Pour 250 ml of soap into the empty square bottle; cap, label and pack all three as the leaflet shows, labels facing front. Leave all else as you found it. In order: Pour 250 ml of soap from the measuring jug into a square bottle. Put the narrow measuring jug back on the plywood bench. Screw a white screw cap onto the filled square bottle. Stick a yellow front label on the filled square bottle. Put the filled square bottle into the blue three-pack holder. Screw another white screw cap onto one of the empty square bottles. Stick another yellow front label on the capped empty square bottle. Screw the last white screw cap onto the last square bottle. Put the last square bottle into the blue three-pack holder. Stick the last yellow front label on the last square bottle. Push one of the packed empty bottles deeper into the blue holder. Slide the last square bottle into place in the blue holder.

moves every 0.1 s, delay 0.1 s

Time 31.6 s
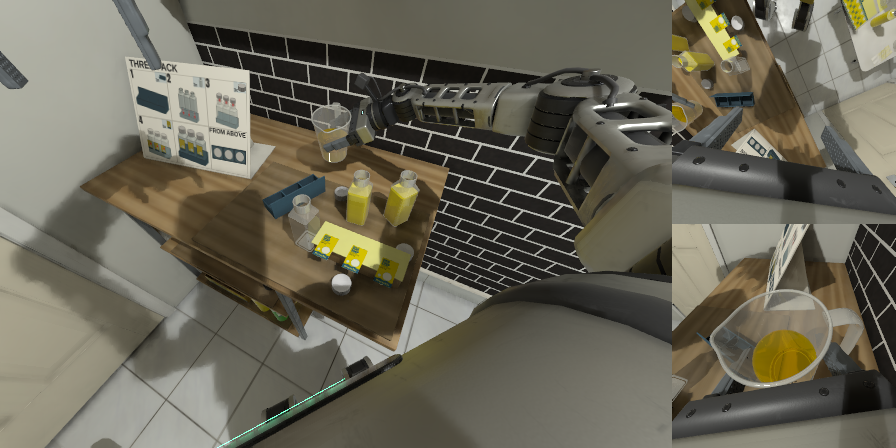C552 R491586392416551517508480598085e578537326 L437523317500600500409500459110e403499262 E476552

R468498469506482501500
R469499467507482501500
R472499466507482501500
R473498464507482501500
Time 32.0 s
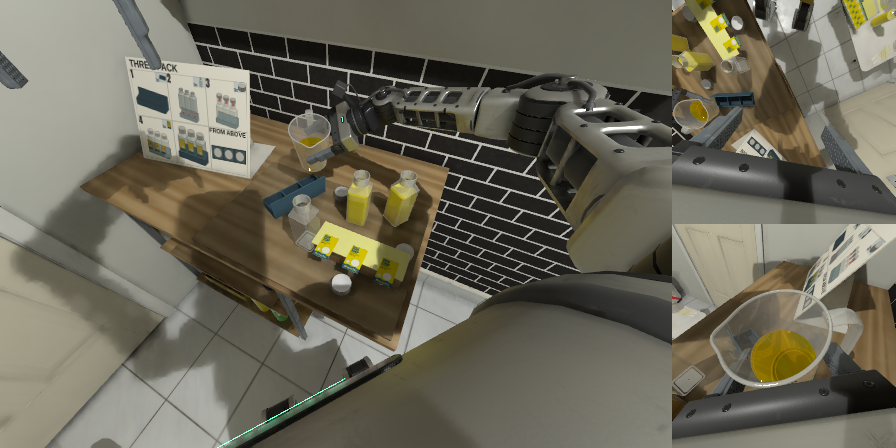C552 R478586378413549499482470594085e573540327 L437523317500600500409500459110e403499262 E476552

R476498462507482502500
R479499458506482504500
R484499457506483504500e499502500
R489498463505486504500
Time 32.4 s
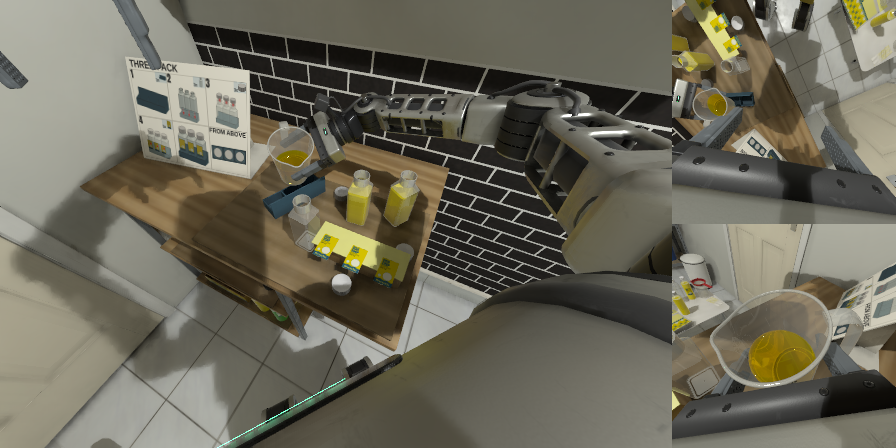C552 R469585361414546481460460583085e571541328 L437523317500600500409500459110e403499262 E476552

R493498472504489503500
R495499477503491503500
R495499478503491503500
R497499486
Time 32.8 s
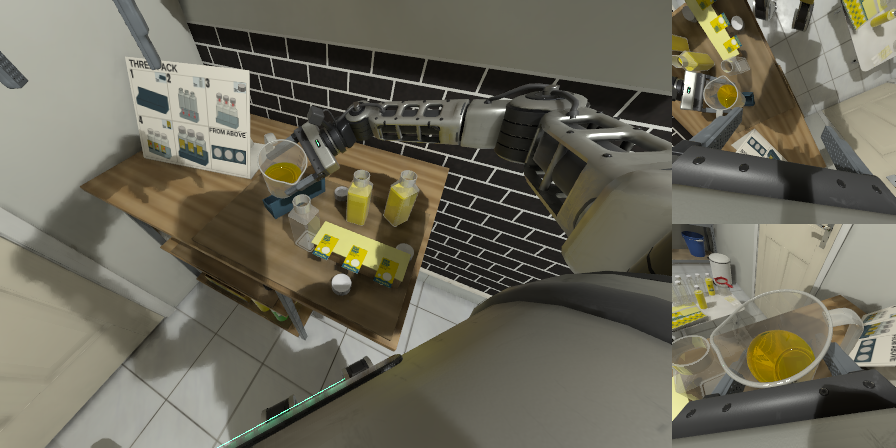C552 R466585351415544472452455575085e571542327 L437523317500600500409500459110e403499262 E476552

hold
hold
hold
R501496500506499503500
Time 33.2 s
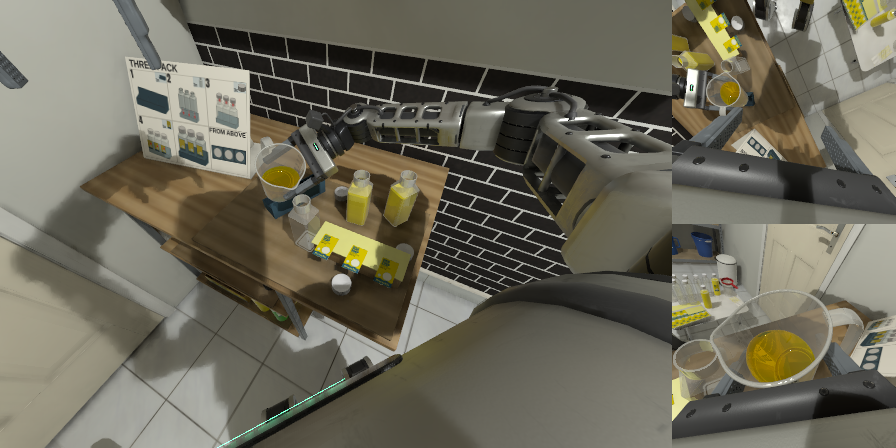C552 R466585349415544469450454573085e571543327 L437523317500600500409500459110e403499262 E476552

R502493500511499506500
R502492500512499507500
R502492501512500507500
R502492501512499507500
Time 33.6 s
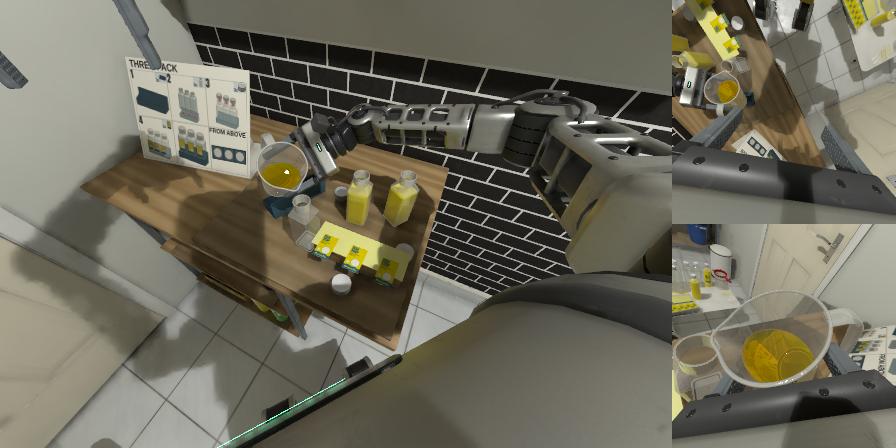C552 R467582349412541476454438564085e575544326 L437523317500600500409500459110e403499262 E476552

R503492500512499506500
R502493499510499506500
R501493500509500506500
R501495499507500505500
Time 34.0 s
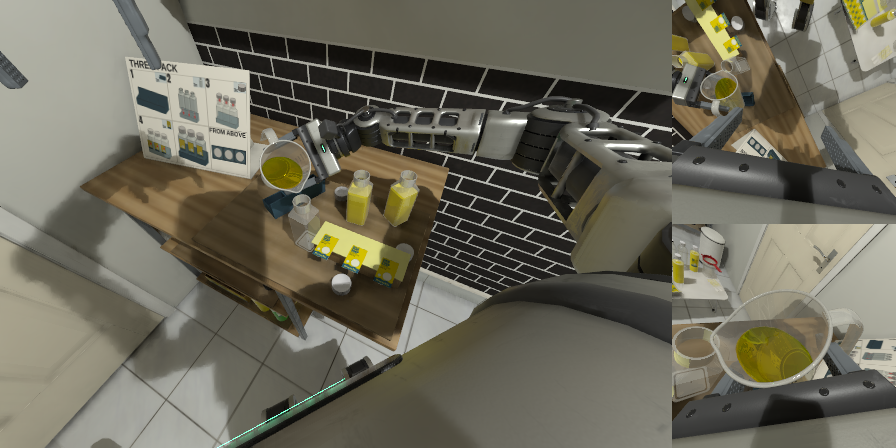C552 R467580349409537480459426554085e578545324 L437523317500600500409500459110e403499262 E476552

R501496500506500504500
R501497499505500503500
R500496499504500503500
R500496499504500503500
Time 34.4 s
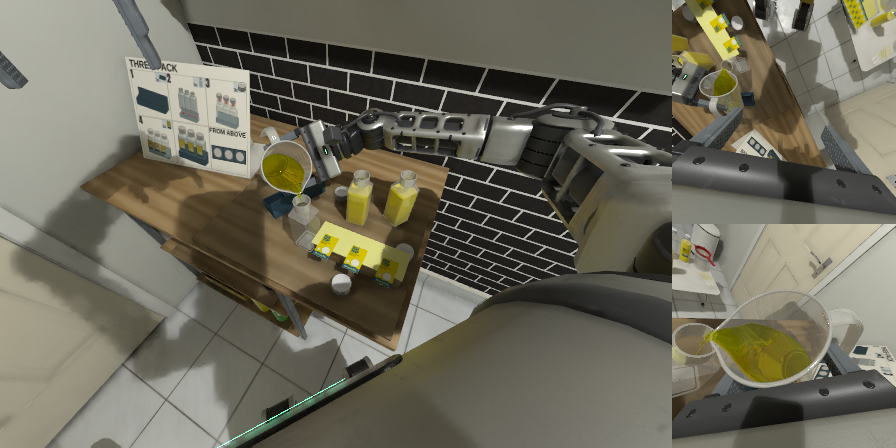C552 R468579349407533483463420547085e580547323 L437523317500600500409500459110e403499262 E476552

R500497499504500503500
R501498499503500502500
hold
R500498500501500501500
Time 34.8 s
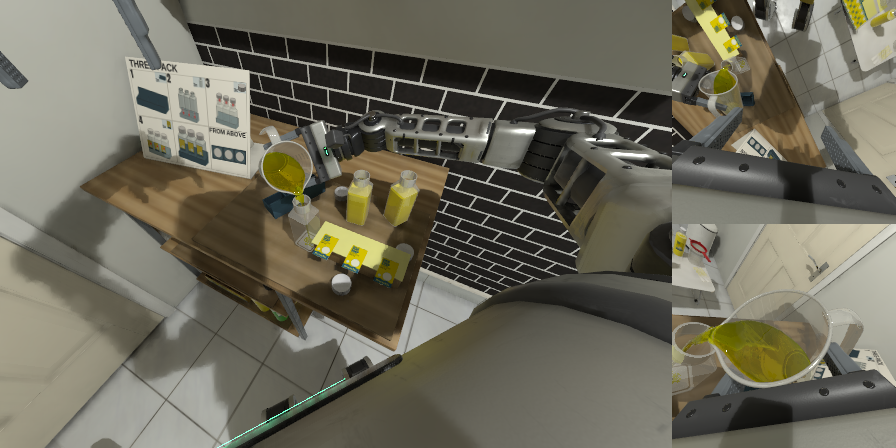C552 R468578348406531485465417543085e581548322 L437523317500600500409500459110e403499262 E476552

hold
R500499500501500501500
hold
R500499500501500501500
